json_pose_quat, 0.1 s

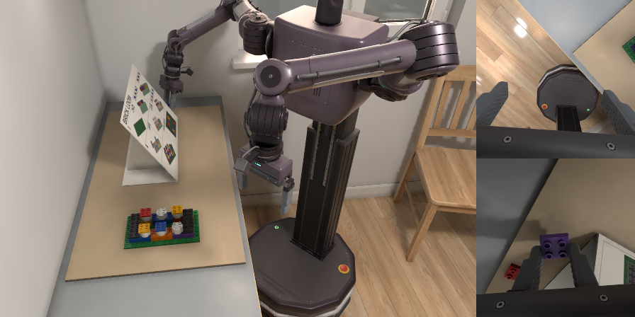R 108 -685 855, 24 -3 -97, 10 100 -1, 31. L 509 142 1113, 0 0 -100, 0 -100 0, 110. Base. Camera 1034 518 1730, -59 -51 -62, -66 75 0
{"right": {"position": [0.108, -0.685, 0.855], "rotation": [0.124, 0.047, 0.991, -0.009], "gripper": 0.031}, "left": {"position": [0.509, 0.142, 1.113], "rotation": [0.001, -1.000, 0.000, 0.002], "gripper": 0.110}, "base": [0.000, 0.000, 0.000]}

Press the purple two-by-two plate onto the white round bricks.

{"right": {"position": [0.095, -0.646, 0.865], "rotation": [0.123, -0.016, 0.992, 0.000], "gripper": 0.000}, "left": {"rotation": [0.001, -1.000, 0.000, 0.001]}}
